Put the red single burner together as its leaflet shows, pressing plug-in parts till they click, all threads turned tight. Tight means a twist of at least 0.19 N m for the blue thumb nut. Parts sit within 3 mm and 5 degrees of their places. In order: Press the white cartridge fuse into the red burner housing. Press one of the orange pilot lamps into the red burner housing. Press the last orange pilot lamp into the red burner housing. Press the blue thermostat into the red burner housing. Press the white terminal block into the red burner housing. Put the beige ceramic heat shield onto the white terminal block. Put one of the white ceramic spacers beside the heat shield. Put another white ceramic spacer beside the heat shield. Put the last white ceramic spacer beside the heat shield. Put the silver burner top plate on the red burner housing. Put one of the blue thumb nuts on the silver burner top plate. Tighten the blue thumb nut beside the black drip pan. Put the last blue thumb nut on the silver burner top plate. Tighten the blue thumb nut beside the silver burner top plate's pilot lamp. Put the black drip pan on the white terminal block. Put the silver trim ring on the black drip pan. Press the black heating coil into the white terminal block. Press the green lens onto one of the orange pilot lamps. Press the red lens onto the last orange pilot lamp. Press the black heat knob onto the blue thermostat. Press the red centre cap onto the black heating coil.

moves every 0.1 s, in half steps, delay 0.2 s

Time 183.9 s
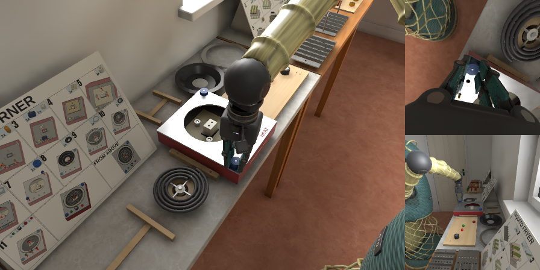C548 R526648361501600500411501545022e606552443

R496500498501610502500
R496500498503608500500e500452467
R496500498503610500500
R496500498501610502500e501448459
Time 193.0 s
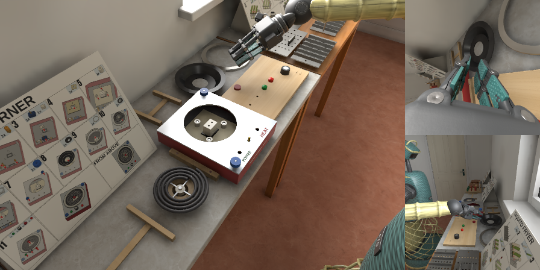C548 R533644465420555476553584515020e697598458

R499522498
R499514498
R499506498
hold
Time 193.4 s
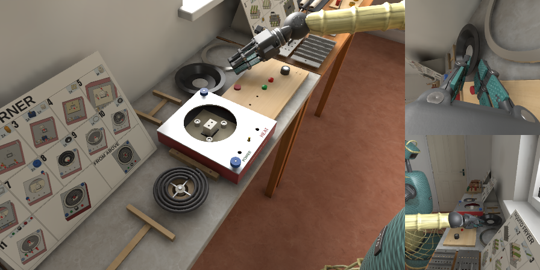C548 R534655468417550476548587513020e697602458

hold
hold
hold
hold
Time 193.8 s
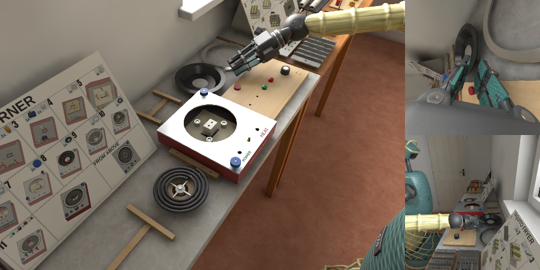C548 R534655468417550477548587513020e697602458

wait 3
R494498499
R488498501500498500500
R491502502
R496504501500498500500
R499502498
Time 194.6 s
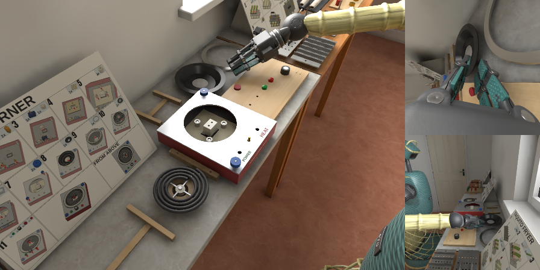C548 R532655469417550476548587513020e696601459

hold
hold
hold
hold
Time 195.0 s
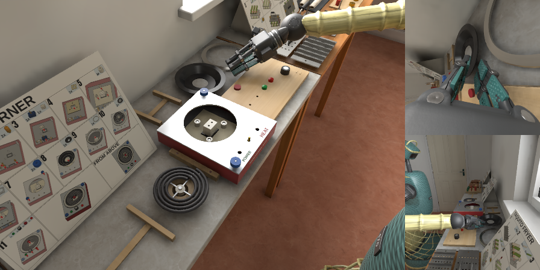C548 R532656469417550475548587514020e695601459

hold
hold
R502500499503500500500
hold
R500500500
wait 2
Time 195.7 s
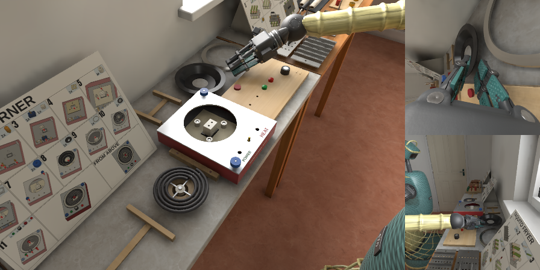C548 R532656469417550476548587515020e695601459

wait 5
R499498498
R499498498499498498500
hold
R499498498500500500500
hold
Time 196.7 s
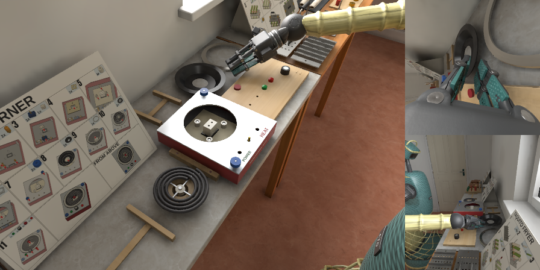C548 R532656469417550475548586515020e695601459

hold
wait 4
R500500497
R500502497498500501500
hold
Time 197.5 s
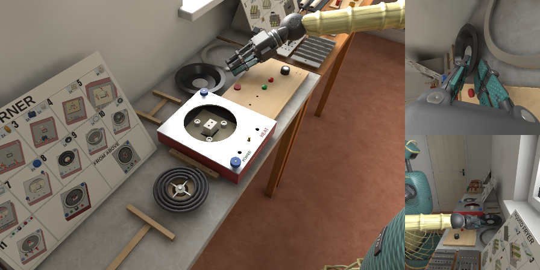C548 R532656469417550475548586514020e695601459

R500500500
hold
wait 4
R499498498502502499500
hold
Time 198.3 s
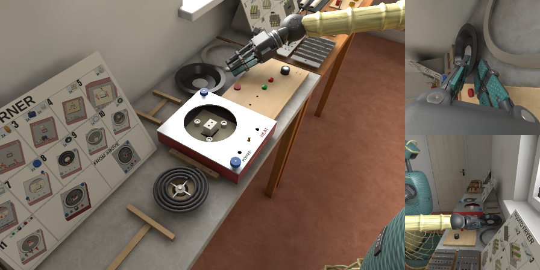C548 R532656469417550475548587514020e695601459

hold
hold
hold
hold
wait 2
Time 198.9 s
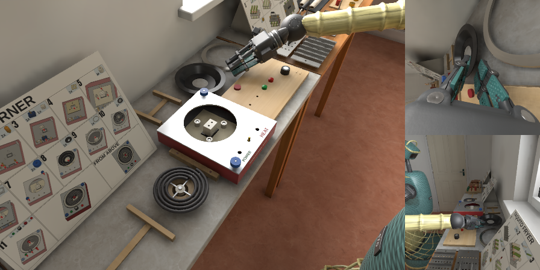C548 R532656469417550476548587514020e695601459

R500496500
R500496500500498500500
hold
hold
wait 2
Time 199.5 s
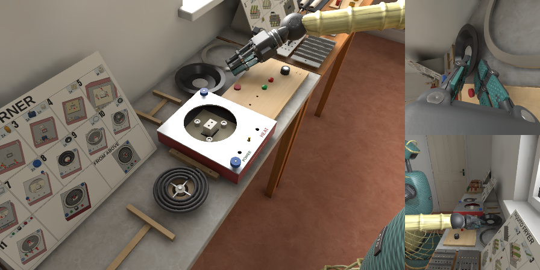C548 R532656469417550475548587514020e695601459

hold
hold
R498500497
R498502497501502502500
hold
R500500497
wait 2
